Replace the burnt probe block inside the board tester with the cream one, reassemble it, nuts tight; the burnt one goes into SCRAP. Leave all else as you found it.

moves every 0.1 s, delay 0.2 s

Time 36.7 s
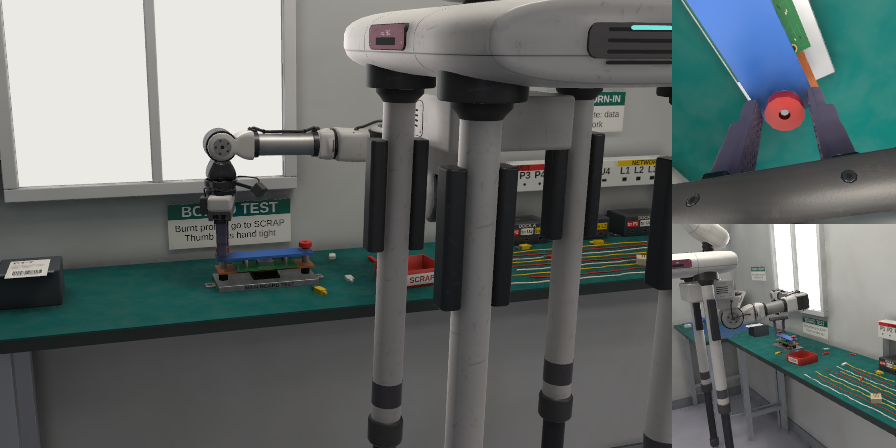C514 R440614646500600500494500400038e529557661

R500500500500561501500
R500500500500562501500e502495500
R500500500500561501500
R500499500500561500500e499493499
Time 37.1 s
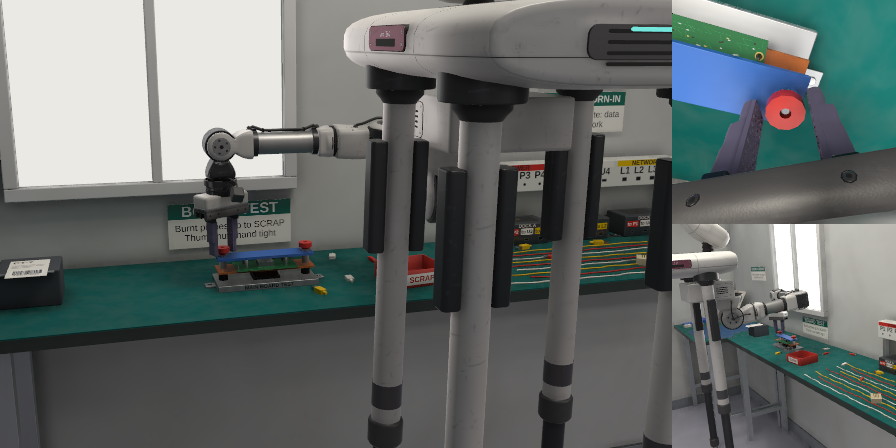C514 R440614646500600500429500430038e529555661

R500500500500561500500
R500500500500562501500e500493499
R500501500500558501462
R500500500500538501500
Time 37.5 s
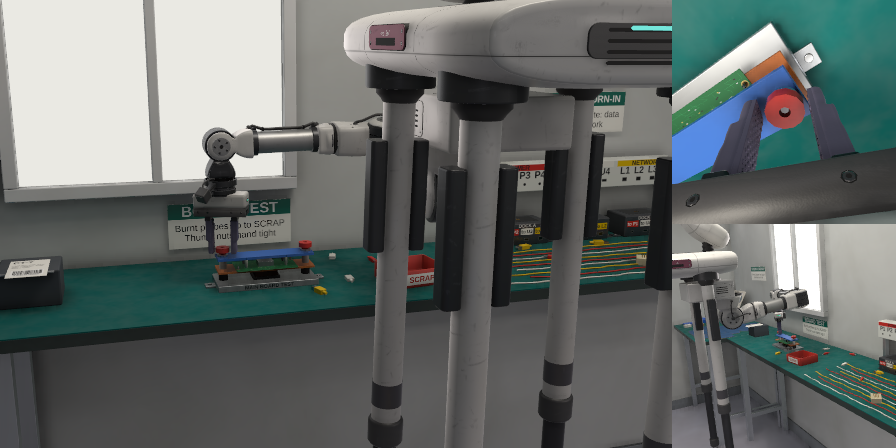C514 R440614646500600500402500518038e529553661

hold
hold
hold
hold
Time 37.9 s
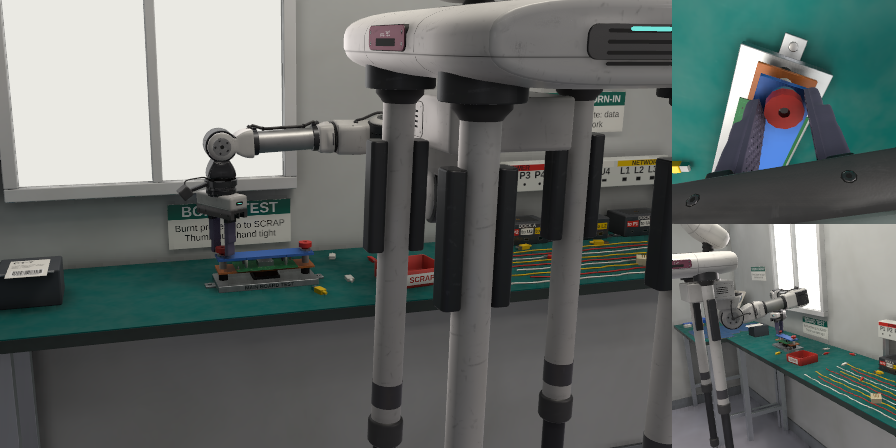C514 R440614646500600500425500566027e529552661

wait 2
R500500500500477499500e500500500
R500500500500453499500
R500500500500440499500e498503500
R501500500500439499500
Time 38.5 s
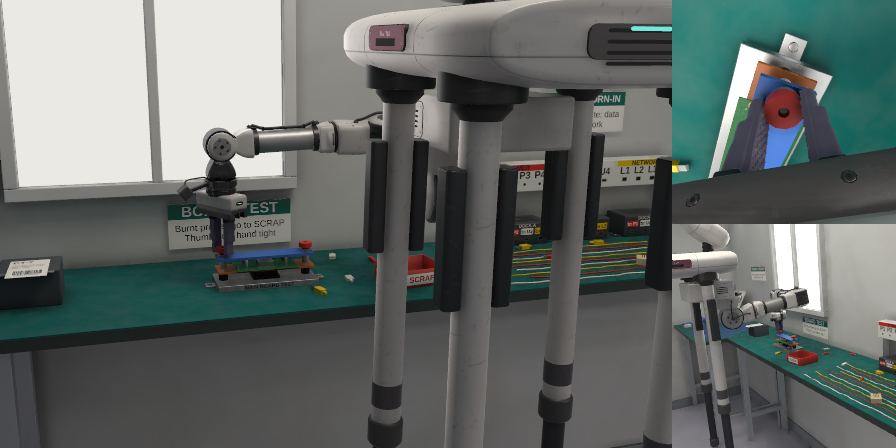C514 R440614646500600500424500565027e529552661

R501500500500439499500
R501500500500439499500e497505500
R501500500501439498500
R501500500501439498500e499503500
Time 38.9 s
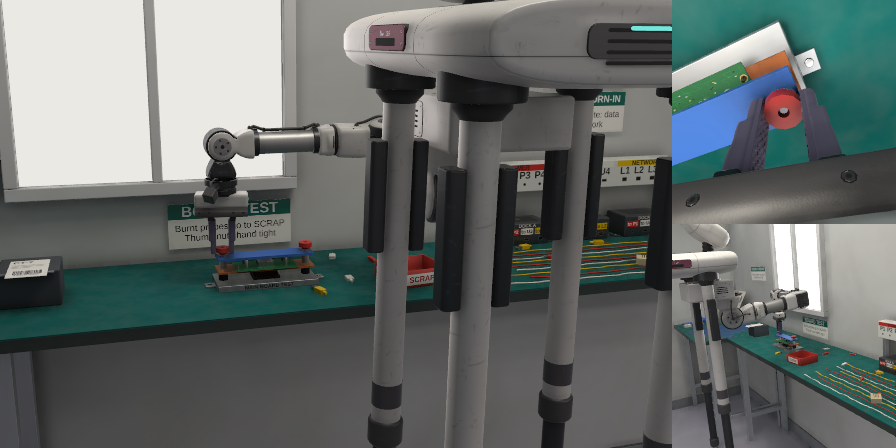C514 R440614646499600500402499480027e529555661

R501500500501438499500
R501500500501438499500e499502500
R501500500501439499500
R502500500501439499500e500500500
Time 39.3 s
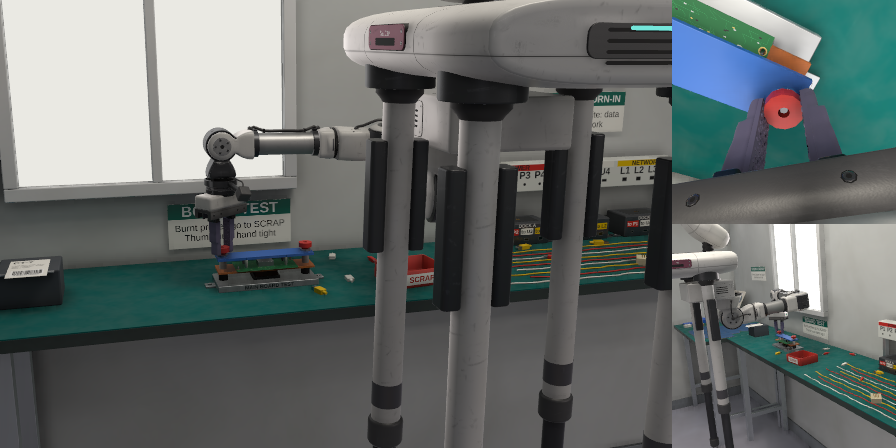C514 R440614646499600499441499419027e529557661

R502500500501439499500
R502500501501439499500e500501500
R501500501501439499500
R501500501502438499500e500502500
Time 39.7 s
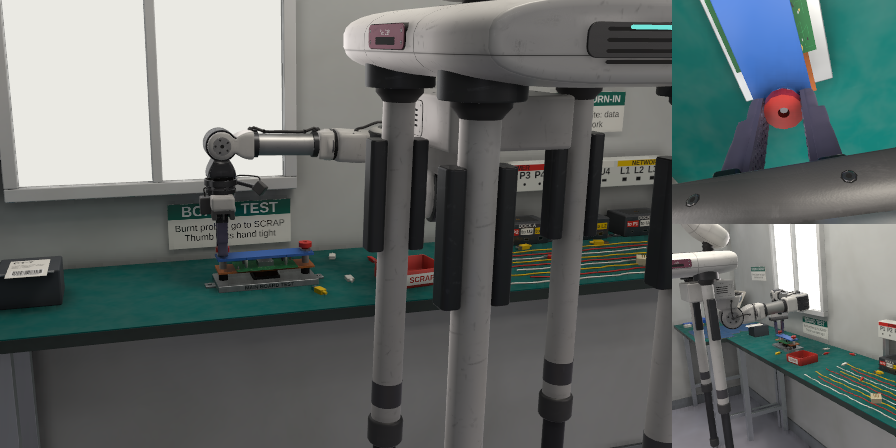C514 R440614645499600499532499405027e529558662

R501500501502438499500
R501500501501439499500e500501500
R501500501501439500500
R501500501501439500500e500499500
